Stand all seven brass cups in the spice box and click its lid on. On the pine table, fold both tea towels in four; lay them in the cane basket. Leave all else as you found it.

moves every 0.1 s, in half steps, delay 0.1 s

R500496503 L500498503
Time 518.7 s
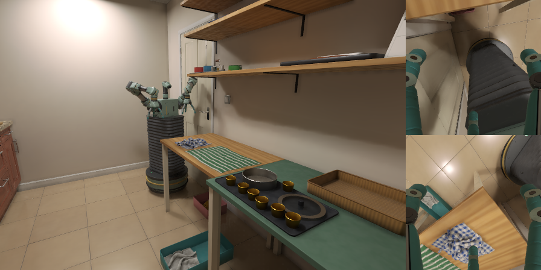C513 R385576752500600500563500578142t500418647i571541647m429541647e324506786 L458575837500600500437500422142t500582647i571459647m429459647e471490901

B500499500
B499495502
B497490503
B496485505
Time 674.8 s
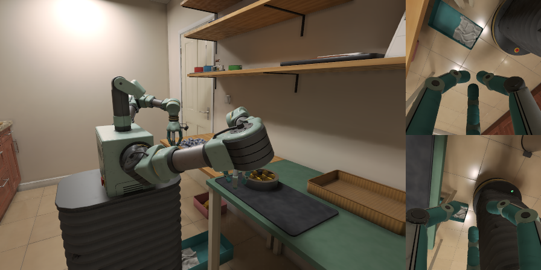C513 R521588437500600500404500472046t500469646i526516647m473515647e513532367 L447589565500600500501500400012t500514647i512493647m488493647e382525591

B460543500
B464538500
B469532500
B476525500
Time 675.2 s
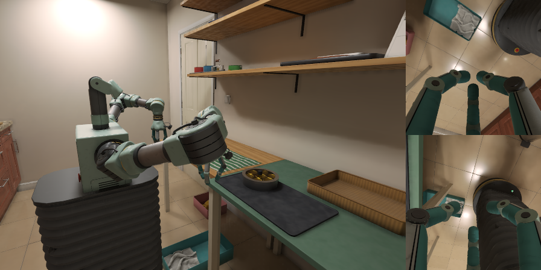C513 R498588444500600500404500472046t500469646i526516647m473515647e491532373 L425590572500600499501499400012t500514647i512493647m488493647e360525598

B483519500
B490511500
B496505500
B499505500
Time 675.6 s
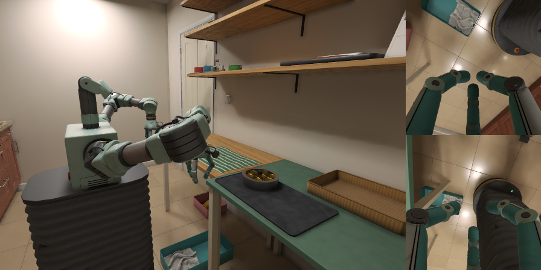C513 R492588446500600500404500472046t500469646i526516647m473515647e484532376 L418590574500600500501500400012t500514647i512493647m488493647e353525600

B501512500
B501520500
B500528500
B500535500
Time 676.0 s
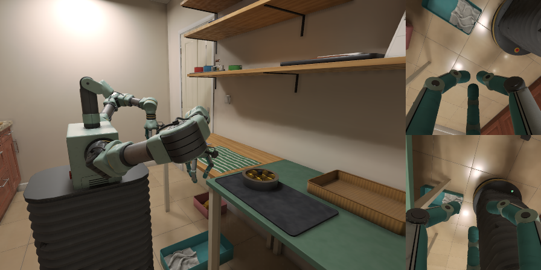C513 R489588452499600501404500472046t500469646i526516647m473515647e480531383 L415589580500600500501500400012t500514647i512493647m488493647e349525607

B501542500
B501548500
B501553499
B501558499
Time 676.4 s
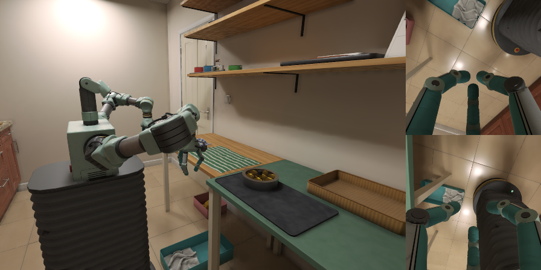C513 R479588470500600500404500472046t500469646i526516647m473515647e471532400 L405590598500600500501500400012t500514647i512493647m488493647e340525624

B501562500
B501566500
B501568500
B501570499
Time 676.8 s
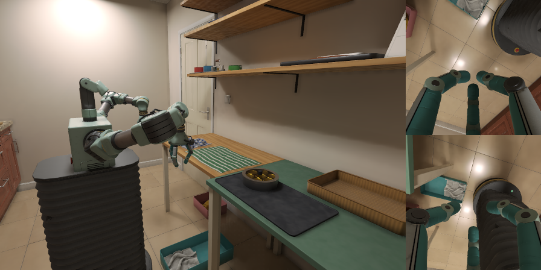C513 R465588494500600500404500473046t500469646i526516647m473515647e457532424 L392590622500600500501500400012t500514647i512493647m488493647e326525649

B501571500
B502572500
B502571500
B501569499
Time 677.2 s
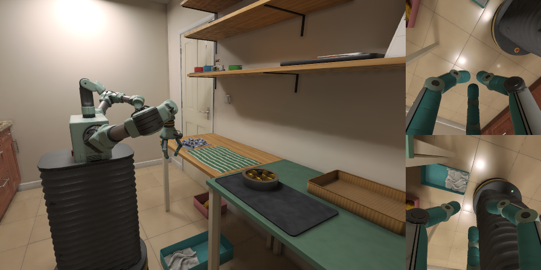C513 R450588521500600500404500473046t500469646i526516647m473515647e442532451 L377590650500600500501500400012t500514647i512493647m488493647e312525676

B501567499
B501564500
B501559500
B501554500
